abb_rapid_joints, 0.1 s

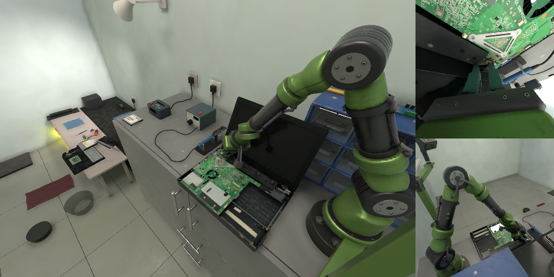R joints -37 28 -26 126 -62 5 104, 431 47 40, 50 -14 -86, 46 88 12, 21. Camera 48 448 557, 62 -47 -63, -61 -79 0
MoveAbsJ [-36.6,27.6,-26.2,125.8,-61.6,5.1,103.5], vmax, fine, tool0;
g_MoveTo 21.2;

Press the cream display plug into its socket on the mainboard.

MoveAbsJ [-36.6,27.8,-26.3,125.7,-61.5,4.9,103.7], vmax, fine, tool0;
g_MoveTo 18.2;
